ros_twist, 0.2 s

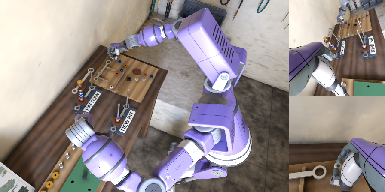R 672 -330 31, 20 32 -93, 85 -52 0, 6, tips 18 31 106, 18 61 108, 6 43 69, -10 40 61. L 479 326 267, 0 0 -100, -47 88 0, 96, tips 15 12 123, 21 -106 124, 4 -106 125, -13 -107 122. Base. Camera 213 745 1156, 11 -61 -78, -93 -34 13

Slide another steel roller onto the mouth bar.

right_twist: {linear: {x: -0.065, y: 0.145, z: 0.123}, angular: {x: 0.00, y: 0.00, z: 0.20}}
right_gripper: {position: 0.003}
right_thumb: {thumb_x: 0.000, thumb_y: -0.005, thumb_z: 0.000}
right_index: {index_x: -0.004, index_y: 0.007, index_z: -0.002}
right_middle: {middle_x: 0.000, middle_y: 0.000, middle_z: -0.006}
right_ring: {ring_x: 0.000, ring_y: 0.005, ring_z: -0.003}
left_twist: {linear: {x: 0.000, y: 0.000, z: 0.000}, angular: {x: 0.00, y: 0.00, z: 0.00}}
left_gripper: {position: 0.096}
left_thumb: {thumb_x: 0.000, thumb_y: 0.000, thumb_z: 0.000}
left_index: {index_x: 0.000, index_y: 0.000, index_z: 0.000}
left_middle: {middle_x: 0.000, middle_y: 0.000, middle_z: 0.000}
left_ring: {ring_x: 0.000, ring_y: 0.000, ring_z: 0.000}
cmd_vel: {linear: {x: 0.000, y: 0.000}, angular: {z: 0.00}}
